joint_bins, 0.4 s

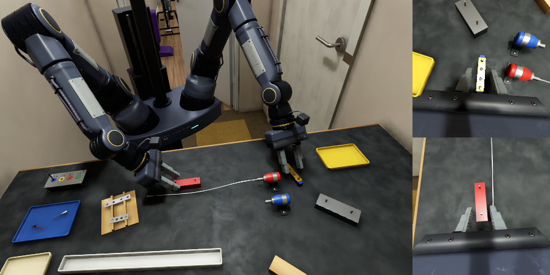R joints 6 25 -3 114 34 33 75, 463 -153 33, 25 56 -79, 91 -42 0, 36. L joints -25 42 -30 95 21 14 150, 619 165 36, 56 -11 -82, -20 -98 0, 38. Torso joints 459. Base. Camera 911 -254 578, -68 33 -66, 51 86 -8

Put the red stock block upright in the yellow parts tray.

131 133 130 128 132 123 122 83 129 129 129 129 130 125 125 0 127 128 128 128
